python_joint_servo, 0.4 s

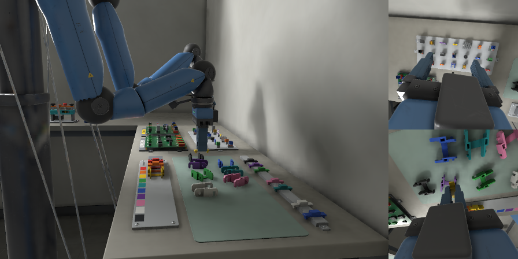R joints -28 7 105 0 -111 22, 429 -32 70, 1 1 -100, 11 -99 -1, 12. L joints 23 8 122 0 -105 -23, 492 391 182, 39 16 -91, 3 -99 -16, 94. Torso joints 761. Base. Camera 368 -916 278, 4 98 -17, 100 -4 2
right.servo_j([-0.483, 0.128, 1.829, 0.003, -1.943, 0.377])
right.gripper.move(0.012)
left.servo_j([0.403, 0.138, 2.129, 0.001, -1.834, -0.403])
left.gripper.move(0.094)
torso.move(0.761)
base.move(0.000, 0.000, 0.000)

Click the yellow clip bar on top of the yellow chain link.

right.servo_j([-0.453, -0.158, 2.142, 0.003, -1.980, 0.346])
right.gripper.move(0.000)
left.servo_j([0.403, 0.138, 2.128, 0.001, -1.833, -0.403])
